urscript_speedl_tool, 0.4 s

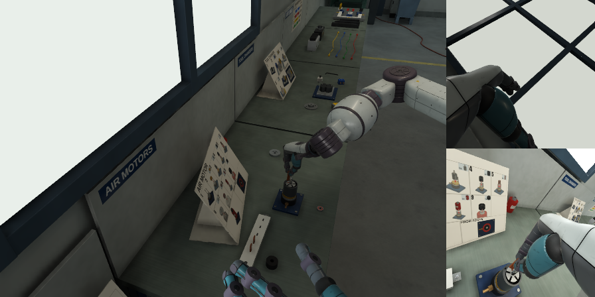R 248 812 994, -7 100 7, -38 -9 92, 0, tips 21 48 153, 25 67 155, 9 55 79. L 66 402 281, -51 -17 84, 75 39 53, 119, tips 21 14 152, 30 -130 154, 6 -130 154. Base. Camera 1003, -1 58 82, 100 2 0

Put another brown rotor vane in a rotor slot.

speedl(in_tool([-0.003, 0.000, 0.031, -0.01, -0.01, 0.00]), a=5) # right
rq_move(255) # right
set_thumb([0.000, 0.000, 0.000]) # right
set_index([0.000, 0.000, 0.000]) # right
set_middle([0.000, 0.000, 0.000]) # right
speedl(in_tool([0.000, 0.000, 0.000, 0.00, 0.00, 0.00]), a=5) # left
rq_move(0) # left
set_thumb([0.000, 0.000, 0.000]) # left
set_index([0.000, 0.000, 0.000]) # left
set_middle([0.000, 0.000, 0.000]) # left
set_base([0.000, 0.000, 0.000])
